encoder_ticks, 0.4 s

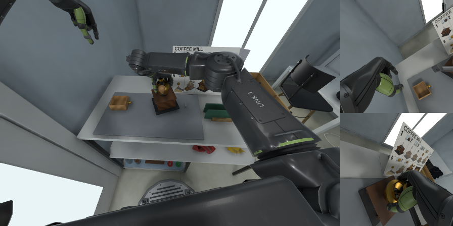R joints 95 2 -101 61 -117 99 -72, 608 -57 156, -1 -7 -100, 63 -78 5, 66, tips 16 5 125, 21 86 125, 4 86 125, -13 83 121, -28 83 109. L joints 110 26 -78 54 -99 82 -162, 653 193 395, -1 0 -100, -98 18 1, 19, tips 15 -23 124, 15 -71 125, 6 -44 74, -10 -40 66, -21 -39 60. Torso joints 357. Base. Camera 100 -12 559, 61 -11 -78, -18 -98 0
3133,2070,899,2741,718,3170,1226,66,16,5,125,21,86,125,4,86,125,-13,83,121,-28,83,109,3298,2343,1164,2661,918,2986,208,19,15,-23,124,15,-71,125,6,-44,74,-10,-40,66,-21,-39,60,357,0,0,2048

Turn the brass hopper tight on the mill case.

3140,2069,901,2745,719,3178,1226,51,16,49,116,20,61,121,4,74,123,-12,77,121,-28,83,109,3299,2346,1164,2667,918,2987,211,18,15,-24,124,15,-71,125,6,-43,74,-10,-40,66,-21,-39,60,357,0,0,2048
